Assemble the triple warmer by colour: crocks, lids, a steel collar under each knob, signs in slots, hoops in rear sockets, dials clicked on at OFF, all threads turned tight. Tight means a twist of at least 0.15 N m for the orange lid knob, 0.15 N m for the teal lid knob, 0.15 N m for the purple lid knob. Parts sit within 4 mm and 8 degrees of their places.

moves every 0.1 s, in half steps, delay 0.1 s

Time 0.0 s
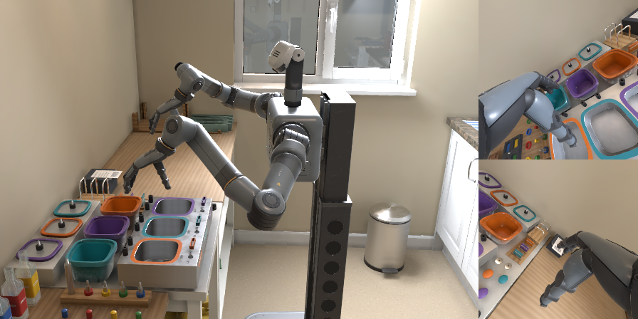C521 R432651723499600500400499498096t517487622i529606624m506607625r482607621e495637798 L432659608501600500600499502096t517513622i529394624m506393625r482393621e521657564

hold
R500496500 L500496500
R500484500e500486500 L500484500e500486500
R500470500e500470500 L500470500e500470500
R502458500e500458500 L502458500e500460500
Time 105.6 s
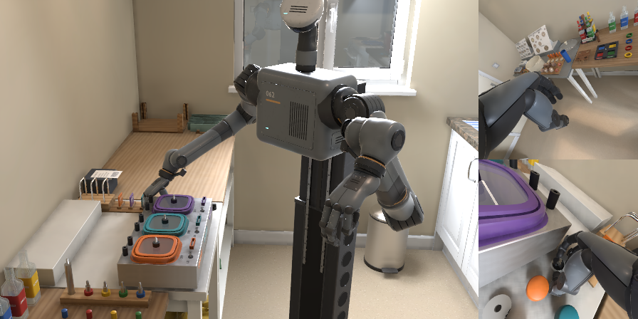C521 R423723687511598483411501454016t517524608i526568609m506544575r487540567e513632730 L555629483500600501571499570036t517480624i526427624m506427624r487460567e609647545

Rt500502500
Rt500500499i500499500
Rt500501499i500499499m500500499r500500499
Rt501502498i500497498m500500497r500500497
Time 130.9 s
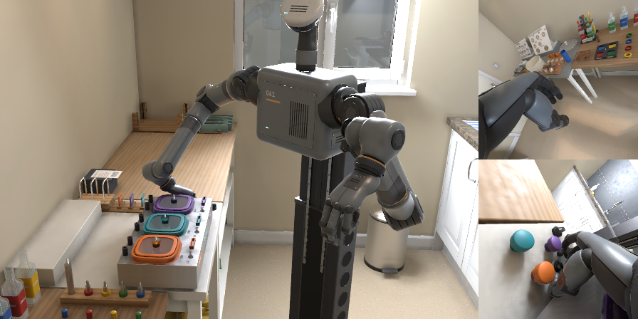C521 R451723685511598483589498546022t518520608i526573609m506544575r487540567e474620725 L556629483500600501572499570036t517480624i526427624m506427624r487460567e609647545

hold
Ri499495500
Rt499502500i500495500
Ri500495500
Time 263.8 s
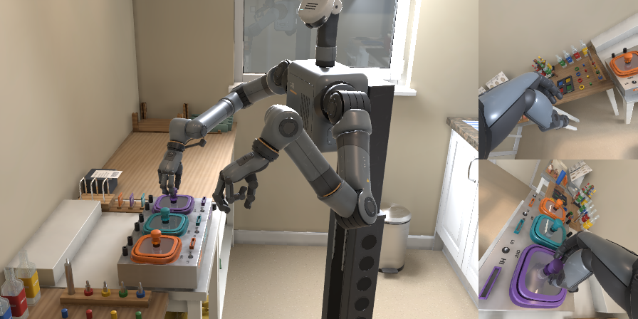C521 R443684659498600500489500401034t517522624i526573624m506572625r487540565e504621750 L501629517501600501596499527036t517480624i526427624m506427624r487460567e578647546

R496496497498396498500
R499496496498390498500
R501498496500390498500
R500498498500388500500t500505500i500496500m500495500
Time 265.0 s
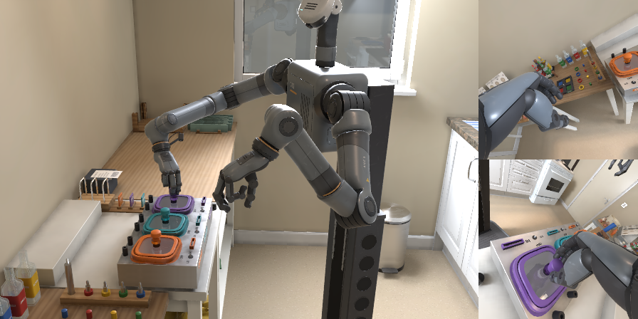C521 R443684659499600500523500403024t516528623i526570625m506568625r487540564e497621743 L501629517501600501596499527036t517480624i526427624m506427624r487460567e578647545

R503500496498602500500r500500497e559508553
R502500498498598500500e561532536
R504500499498596502500r500501498
R503500496498596502500
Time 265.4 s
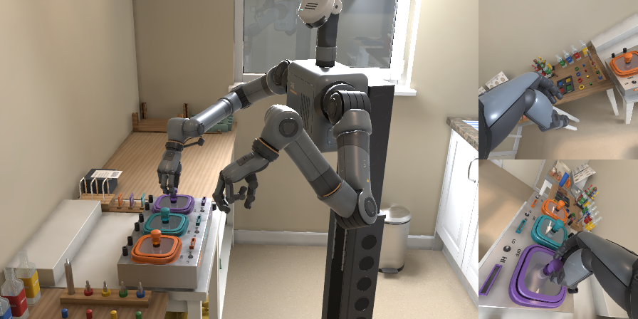C521 R444684658500600499444499417024t517528623i526569624m506567625r487541560e509626751 L501629517501600501596499527036t517480624i526427624m506427624r487460567e578647545

R503500494498600502500e557586472
R501500494500606502500
R499500496500610502500
R499500496500612502500t501504499
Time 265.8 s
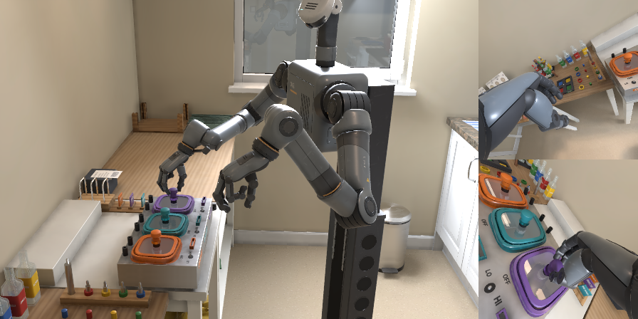C521 R444684658499600498404499471024t516527624i526569624m506566624r487541560e519644741 L502629517501600501596499527036t517480624i526427624m506427624r487460567e578647545

R498500498500612500500t500502500i500499500m500499500e501564397
R496500497502610500500t500501500i500501500m500501500
R497500495502580502500t500499500i500502500m500502500
R499500496502534502500i500503500m500503500
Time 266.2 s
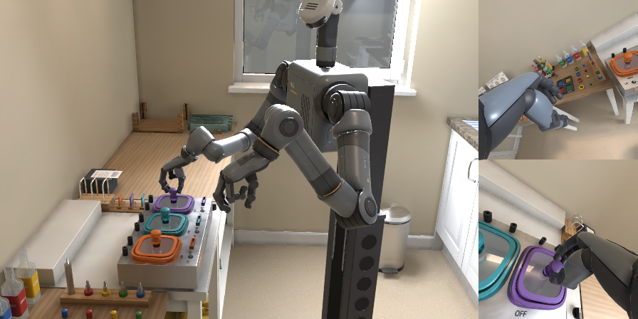C521 R443684657498600498410499545027t515525624i526570624m506568625r487541560e519655721 L501629516501600501596499527036t517480624i526427624m506427624r487460567e578647545

Rt501499500i500503500m500503500
Rt501498500i500504500m500503500
Rt501497500i500501500
Ri500499500m500502500
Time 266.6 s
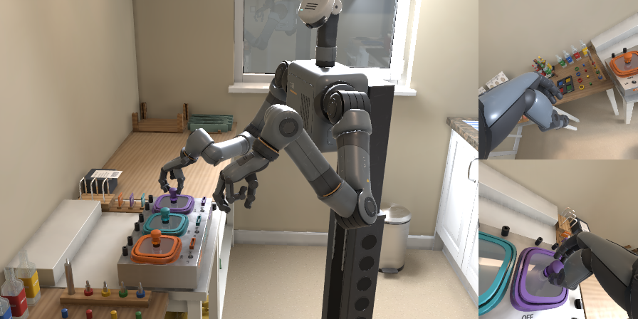C521 R443684658498600498411499545032t516523624i526573624m506571625r487541560e518655720 L501629517501600501596499527036t517480624i526427624m506427624r487460567e578647545

R500500498500488500500m500502500r500500501
R500498500500446500500i500499500r500499504
R502498502500408498500t500499500r500499505e503460598
R503498507500392500500i500501501r500499505
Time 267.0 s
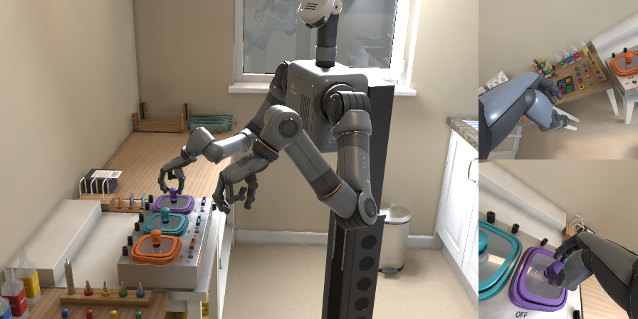C521 R443684657499600499401499510034t517522624i526571624m506573625r487540563e519651731 L501629516501600501596499527036t517480624i526427624m506427624r487460567e578647545

R503500507498390500500
R499500504498390500500i500501500r500500502e479418586
R498498500500392500500
R498496500498398500500
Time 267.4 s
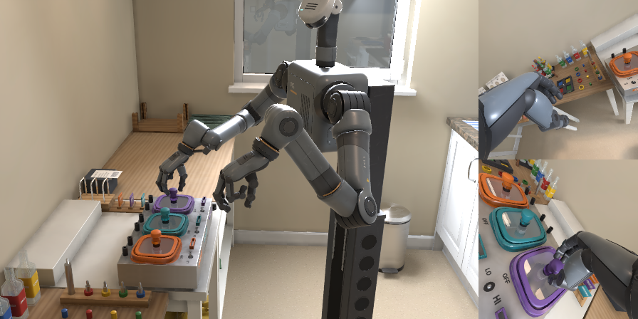C521 R444684658499600500431499428035t517521624i526573624m506573625r487540566e514635748 L501629517501600501596499527036t517480624i526427624m506427624r487460567e578647545

R498498502498404500500
R497498506498406500500
R497498504500404500500
R498498500498400498500
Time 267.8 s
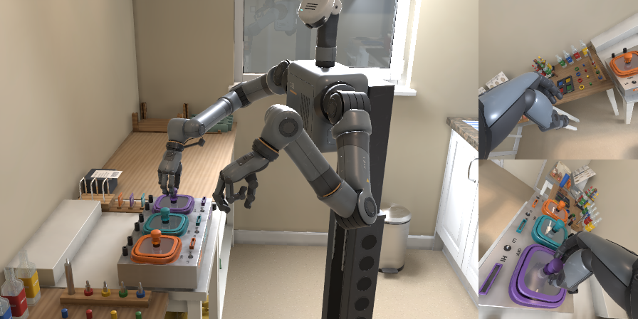C521 R443684659498600500486500401035t517521624i526573624m506573625r487540566e503620749 L501629517501600501596499527036t517480624i526427624m506427624r487460567e578647545

R499498496498394498500
R499496496498390498500
R498496498500388498500t500501500m500499500
R498498498500388500500t500506500i500496500m500495500
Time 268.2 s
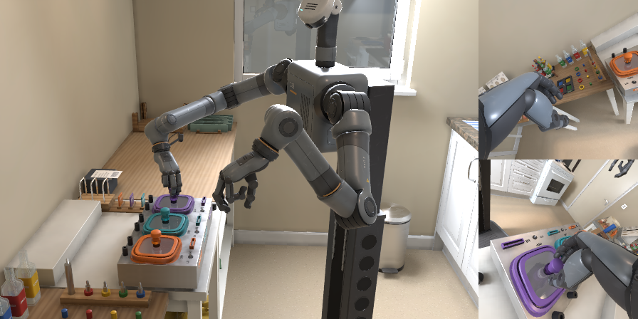C521 R443684659499600499561500421035t517521624i526573624m506573625r487540566e490621734 L501629517501600501596499527036t517480624i526427624m506427624r487460567e578647545

R500498498500390500500
R500498498502446498500t500506500i500496500m500495500
R500498500502534498500t500500499i500500501m500499500
R503500505500592500500t501503499i500499500m500499499r500500499
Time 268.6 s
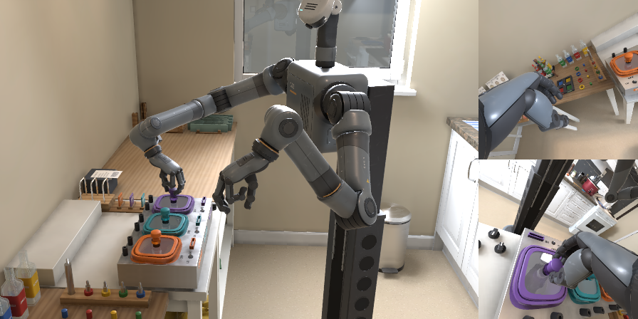C521 R442684658499600500578501437026t517526623i526571625m506568625r487540566e486621726 L501630516501600501596499527036t517480624i526427624m506427624r487460567e578647545

R505500507500608500500t501504499i500498499m500499499r500500497e553502593
R503500505500610500500t501505499i500497499m500498499
R502500500500610500500m500497499r500500497
R500500498498608500500r500500497
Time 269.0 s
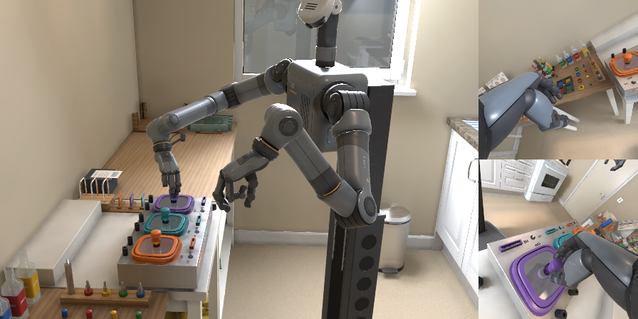C521 R443684659499600500507500400024t517528623i526570625m506568624r487540563e498621744 L501629517501600501596499527036t517480624i526427624m506427624r487460567e578647545

R502500498498600502500t500503500e562518548
R502500498498596502500r500501498e563542528
R502498498498596502500r500501498
R500500498498596502500
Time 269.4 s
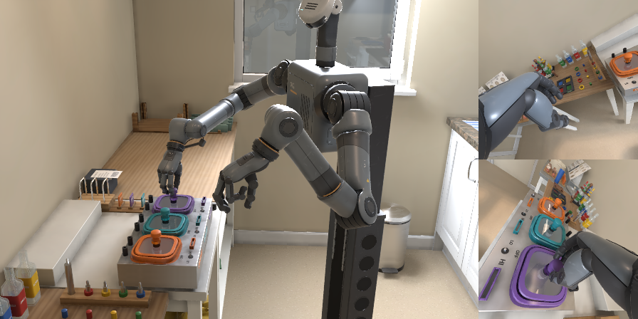C521 R444684658500600499439499421024t516528624i526570625m506567624r487541560e510627751 L501629517501600501596499527036t517480624i526427624m506427624r487460567e578647545

R501500496500600502500
R501500496500606502500
R499500496500612502500
R499500496502612500500m500498500
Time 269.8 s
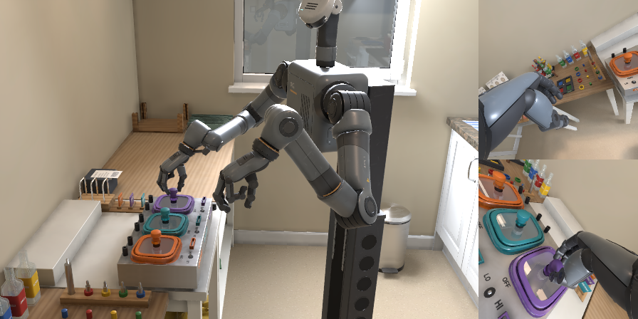C521 R444684658499600497402498478024t516527624i526569624m506567624r487541560e519645740 L502629517501600501596499527036t517480624i526427624m506427624r487460567e578647545

R497502495502610500500t500502500i500499500m500499500
R497500495502594500500t501500500i500501500m500501500
R499500496502518500500t501499500i500502500m500502500
R500500500502438500500t501499500i500503500m500503500e501472563
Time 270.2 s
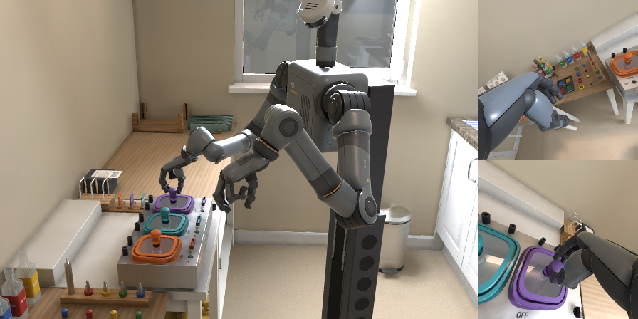C521 R443684657498600498403499524028t516525624i526570624m506568624r487541560e519654724 L501630516501600501596499527036t517480624i526427624m506427624r487460567e578647545

R501500506502400500500t500498500i500504500m500503500
R503500509500390500500t500498500m500503500
R501500504500390500500t500497499i500501500
R500500500500392500500i500499500r500499503e463410571
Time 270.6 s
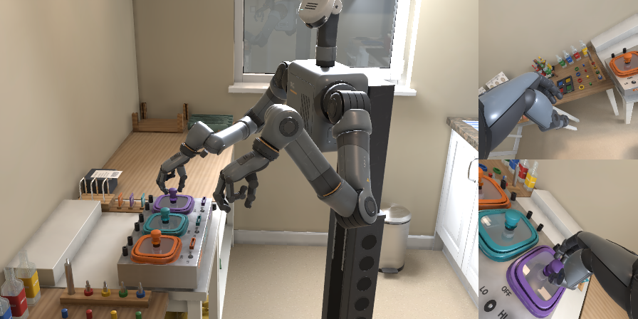C521 R444684658499600499416498446033t516523624i526573624m506571624r487541560e518641744 L501629517501600501596499527036t517480624i526427624m506427624r487460567e578647546

R498498500500396500500t500498500i500499500m500501500r500499505
R498498502500400498500r500499505
R497500504500404498500r500500504
R495498503498404498500e444458479
